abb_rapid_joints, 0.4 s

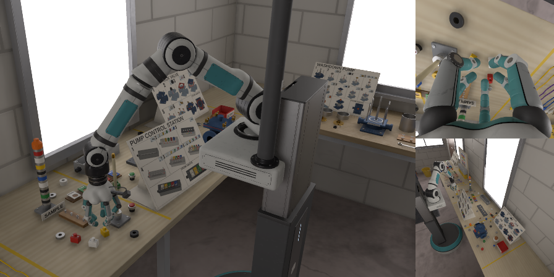R joints -51 49 96 0 35 -1, 410 435 885, 0 0 -100, 61 79 0, 38, tips 0 -28 146, 25 -8 145, 16 22 145, -15 21 145, -24 -8 145. Torso joints 778. Base. Camera -434 1244 1744, 43 -79 -43, -87 -50 4
MoveAbsJ [-51.2,49.1,96.0,-0.4,34.9,-0.9], vmax, fine, tool0;
g_MoveTo 37.8;
Set_thumb [0.0,-27.5,145.7];
Set_index [25.0,-8.0,145.2];
Set_middle [16.0,21.9,145.3];
Set_ring [-15.2,21.2,145.4];
Set_little [-24.4,-7.8,145.5];
Set_torso [778.1];
Set_base [0.0,0.0,0.0];

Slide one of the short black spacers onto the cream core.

MoveAbsJ [-49.8,46.6,110.0,0.3,23.0,-9.9], vmax, fine, tool0;
g_MoveTo 41.3;
Set_thumb [0.0,-29.2,146.6];
Set_index [27.7,-8.7,146.4];
Set_middle [17.0,23.6,146.4];
Set_ring [-16.8,22.7,146.7];
Set_little [-26.2,-9.0,146.7];
